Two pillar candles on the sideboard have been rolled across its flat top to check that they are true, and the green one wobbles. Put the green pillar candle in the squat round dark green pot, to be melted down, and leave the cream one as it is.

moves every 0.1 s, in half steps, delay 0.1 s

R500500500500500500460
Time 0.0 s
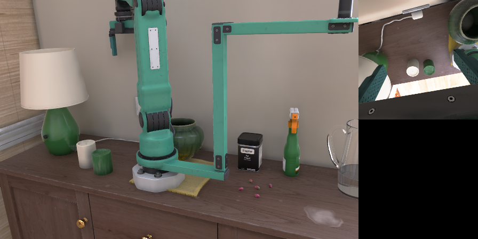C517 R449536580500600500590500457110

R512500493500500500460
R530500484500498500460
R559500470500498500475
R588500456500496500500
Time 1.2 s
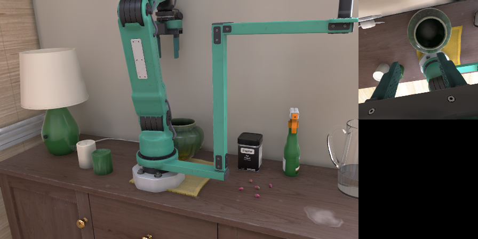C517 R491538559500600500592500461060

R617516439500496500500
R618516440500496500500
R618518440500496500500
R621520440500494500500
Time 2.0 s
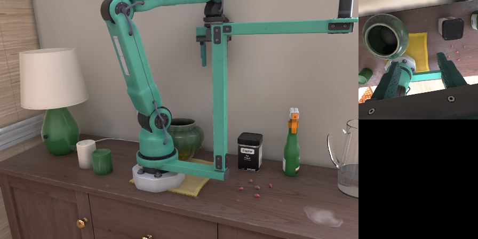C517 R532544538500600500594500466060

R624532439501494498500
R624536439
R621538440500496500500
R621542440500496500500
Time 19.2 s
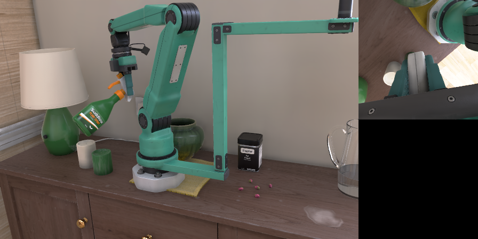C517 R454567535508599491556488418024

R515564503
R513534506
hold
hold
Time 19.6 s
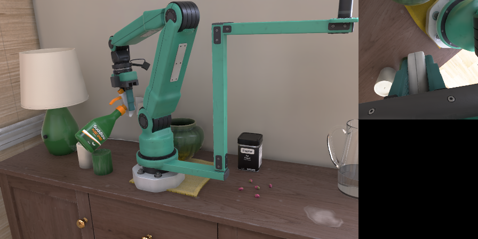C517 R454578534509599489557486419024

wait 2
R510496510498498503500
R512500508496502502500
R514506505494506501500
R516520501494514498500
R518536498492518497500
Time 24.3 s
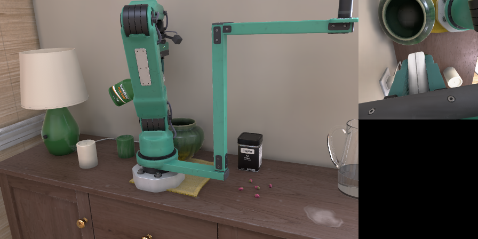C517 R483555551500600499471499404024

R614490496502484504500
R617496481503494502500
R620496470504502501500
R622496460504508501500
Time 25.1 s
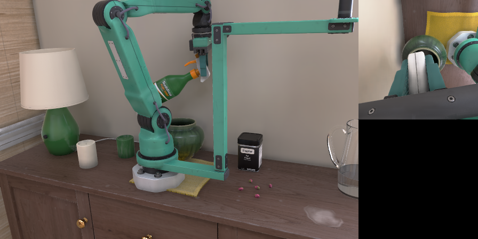C517 R524551542504600503476504403024

R624484439506496480500
R622482438504492476500
R622482438501490470500
R618484440499486466500
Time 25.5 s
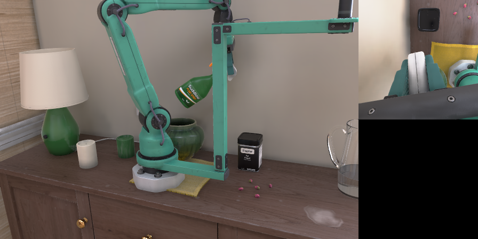C517 R546548530518598507481510402024

R613486441496486463500
R606488447494486462500
R600490449493488461500
R593494457490488462500
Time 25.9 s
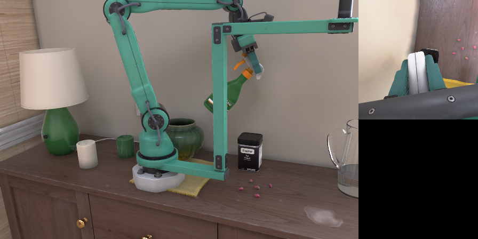C517 R565546519541591506491511401024

R585498461490488462500
R580504465488490460500
R576510470488492460500
R573524475488492460500
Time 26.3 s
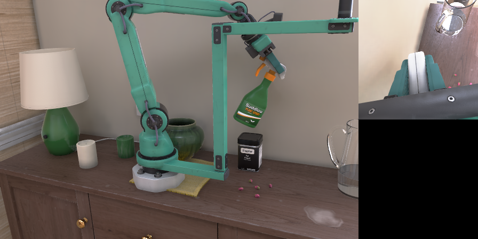C517 R580546511563578503500504400024

R568540478489494459500
R561562486491496460500
R551584493493496464500
R536604500498498472500
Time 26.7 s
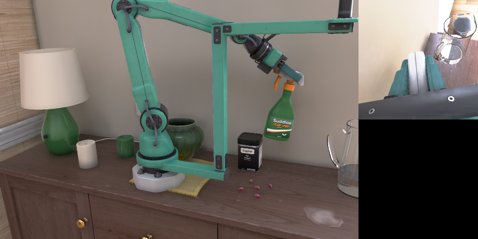C517 R592553508581559501503498400024

R522618507501498477500
R508616513506500485500
R498600513506500492500
R494576513507500497500
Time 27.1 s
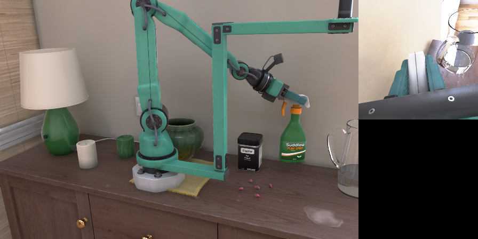C517 R596572508589546502503498400024

R493554510
R495534507
R497518505
hold
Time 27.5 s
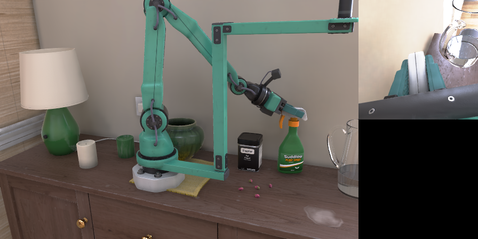C517 R596581510589546503503500400024

hold
R500498500501500498500
hold
R500498500499500497500
hold
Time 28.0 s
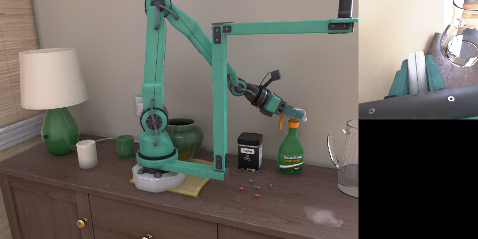C517 R596582510589545503503500400024

hold
hold
R500500500501500498512
hold
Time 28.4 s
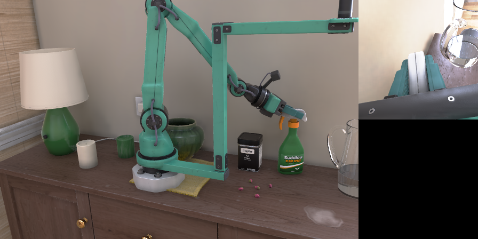C517 R596582510589545503503500400024

hold
hold
R498502499501500503500
R498504499499500512500
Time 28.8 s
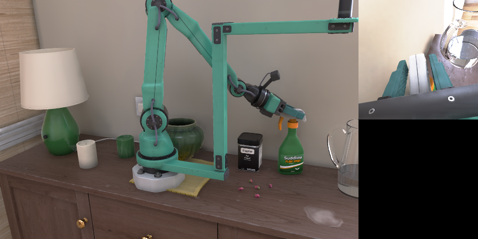C517 R596581510590544503503500400036

R498506499499500523500
R500508500497500539500
R497510501498500552500
R496508499498500559500
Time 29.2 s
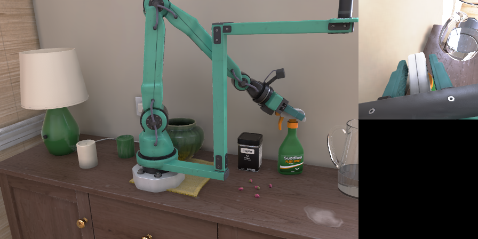C517 R596583510582557503503500400036

R493508500498500564500
R491508499497500568500
R490510500496500573500
R488510499497500575500
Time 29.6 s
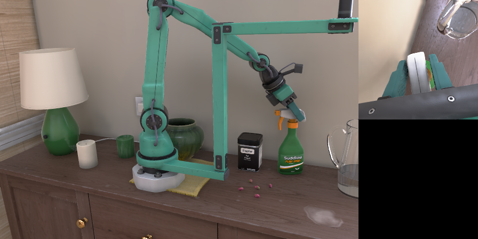C517 R595584510555584502503500400036

R488510499497500575500
R488508499498500571500
R490506500498500559500
R490502500498500542500
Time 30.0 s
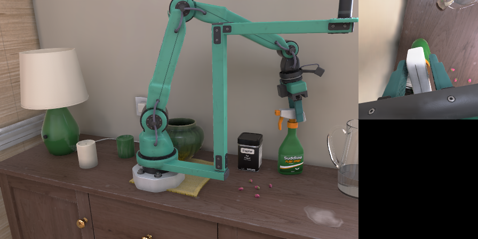C517 R593585510515599500503500400036

R494502501499500523500
R497500501500500510464
hold
hold
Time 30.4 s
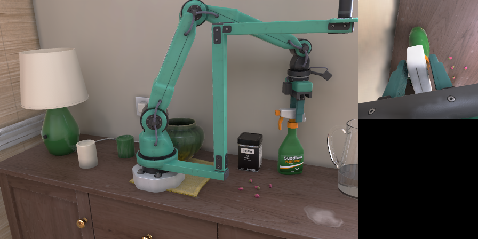C517 R592586510500600500503500400035

R500500500500500500500
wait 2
R500500500500498500500
R500498500500488500500
R500494500500476500500
R499492502500458500500
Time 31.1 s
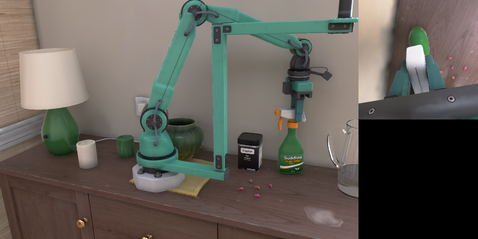C517 R592586510500600500505500400024

R499490504500444500500
R499490504500432500500
R499492504500426500500
R497494505500424500500
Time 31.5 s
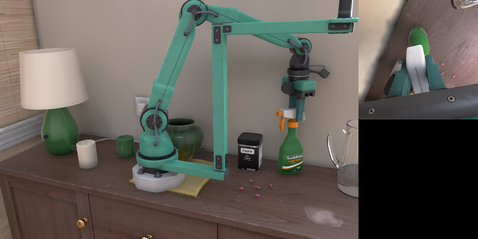C517 R592585510500600500534500406024

R497494505500424500500
R497492505500424500500
R498494503500424500500
R496498502499426502500
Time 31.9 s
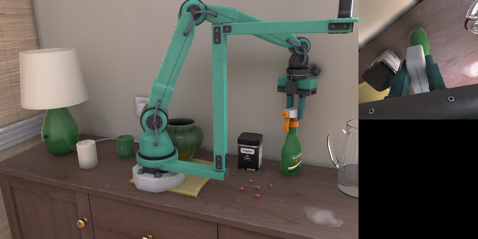C517 R592584511500600500572500431024

R496502502499432502500
R496504502499446502500
R496504502500462500500
R497500501500480500500
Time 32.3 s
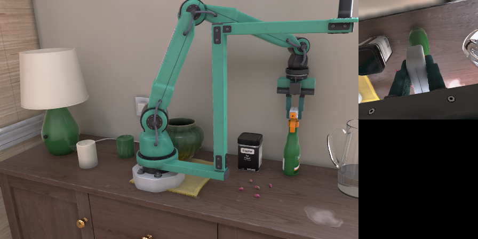C517 R591585512500600500594500465024

R500498500
hold
hold
hold
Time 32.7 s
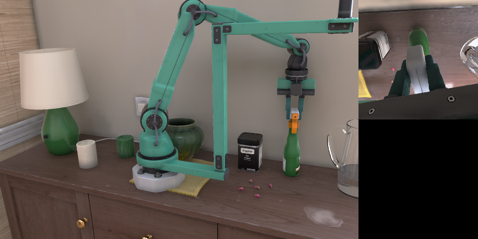C517 R591585512500600500596500473024

R500500500500500500521
hold
hold
hold
R497494501
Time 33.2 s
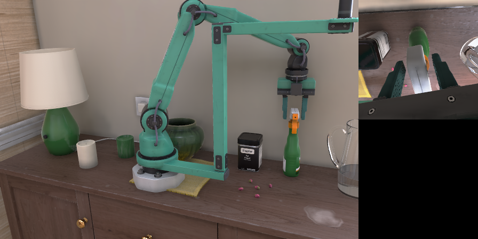C517 R591585512500600500596500473045

R497478501
R489454505500498500500
R471430514500494500500
R446418526500490500500
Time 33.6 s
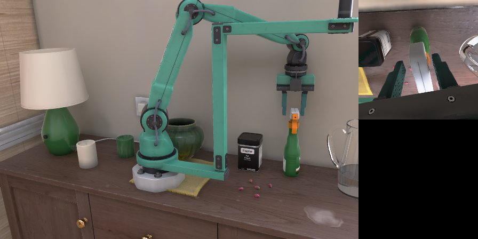C517 R590581512500600500597500474045

R419428541500486500500
R399446552500484500540
R386468560500482500540
R382484563500482500540
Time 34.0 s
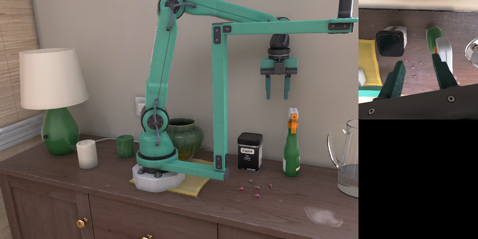C517 R576569519501600500598499482049

R380494563499480502537
R380500563499480502500
R378504562499480502500
R378506562499480502500
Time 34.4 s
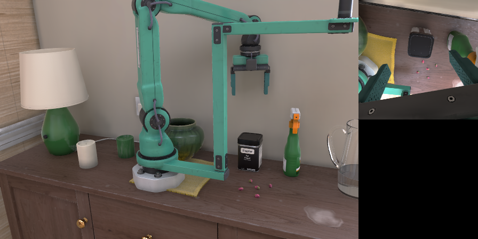C517 R556567530500600500600500494096

R377510559500480500500
R376512558500480500500
R374514554500478500500
R375514553499478502500
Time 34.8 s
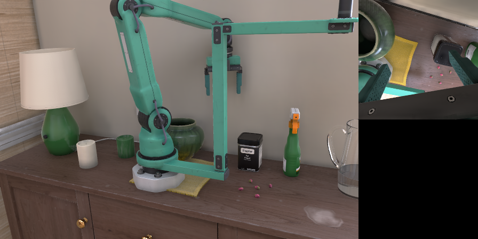C517 R534569541501600500600499506096

R375516553499478502500
R375518553499478502500
R375520553500478500500
R376522551500478500500
